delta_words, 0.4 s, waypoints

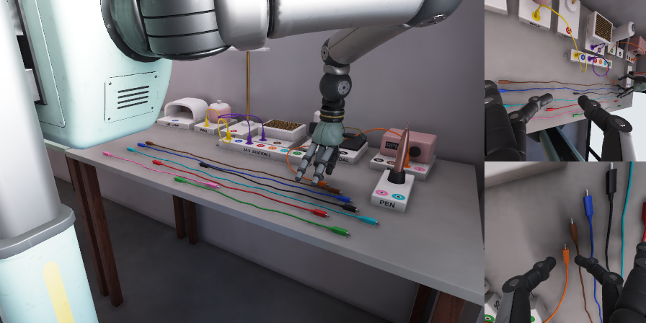R 225 358 769, -1 100 -2, -66 -2 -75, 29, tips 0 -24 145, 23 103 129, 0 22 146, -23 103 129. L -277 156 1055, 56 83 2, 73 -48 -48, 40, tips 0 29 145, 23 -102 130, 0 -28 147, -23 -103 129. Base. Camera 1180, 0 39 92, 100 1 0

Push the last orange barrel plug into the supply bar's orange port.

R down 13 near 1 tipaway 0 close 9t500504500i500500500m500496500r500500500 L right 0 open 1t500500500i500499499m500500500r500501500 B500500500
